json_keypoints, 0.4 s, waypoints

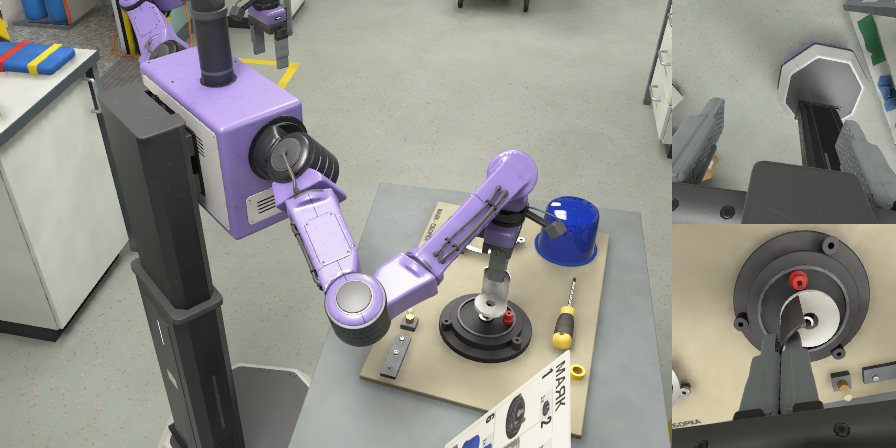R 299 -508 986, -2 0 -100, -86 -51 1, 5. L 323 275 1115, 0 0 -100, 0 -100 0, 94. Base. Camera -491 -1148 1864, 45 65 -61, 81 -59 -3
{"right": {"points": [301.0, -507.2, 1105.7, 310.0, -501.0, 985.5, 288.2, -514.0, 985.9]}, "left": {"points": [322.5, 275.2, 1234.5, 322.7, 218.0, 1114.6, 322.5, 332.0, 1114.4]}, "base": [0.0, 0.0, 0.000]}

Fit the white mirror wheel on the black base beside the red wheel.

{"right": {"points": [298.3, -504.8, 1103.6, 305.5, -499.8, 983.5, 288.4, -510.0, 983.7]}, "left": {"points": [322.9, 274.6, 1234.5, 323.1, 217.5, 1114.6, 322.9, 331.5, 1114.5]}, "base": [0.1, 0.0, 0.000]}
